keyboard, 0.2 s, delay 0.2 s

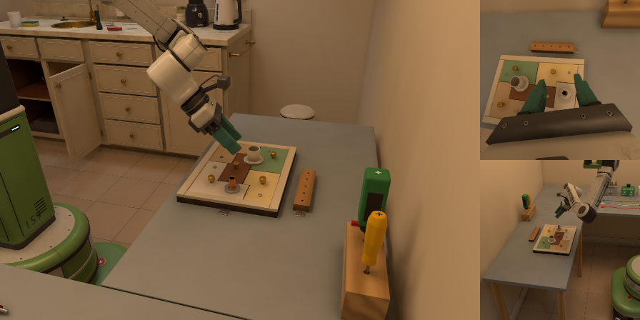R -15 397 811, 65 76 -1, -1 0 -100, 54. Base. Camera 560, 0 48 88, 100 0 0

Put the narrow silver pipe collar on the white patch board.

> r2
